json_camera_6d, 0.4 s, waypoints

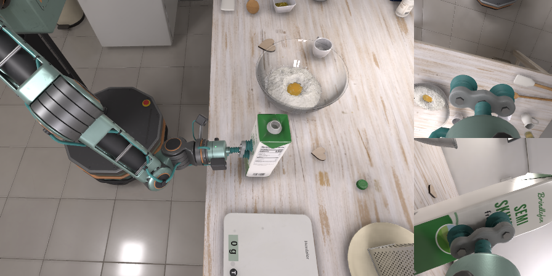R 107 27 682, 98 -7 -19, -20 -44 -88, 0. L -73 -485 682, 6 45 89, 4 -89 45, 40. Camera 1562, -6 -45 -89
{"right": {"position": [0.107, 0.027, 0.682], "rotation": [0.024, -0.897, 0.442, -0.200, -0.437, -0.877], "gripper": 0.000}, "left": {"position": [-0.073, -0.485, 0.682], "rotation": [-0.998, -0.004, 0.070, 0.035, -0.891, 0.452], "gripper": 0.040}}

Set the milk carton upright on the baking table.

{"right": {"position": [0.100, 0.027, 0.685], "rotation": [0.017, -0.895, 0.446, -0.276, -0.433, -0.858], "gripper": 0.000}, "left": {"position": [-0.072, -0.484, 0.682], "rotation": [-0.998, -0.005, 0.069, 0.036, -0.891, 0.452], "gripper": 0.040}}
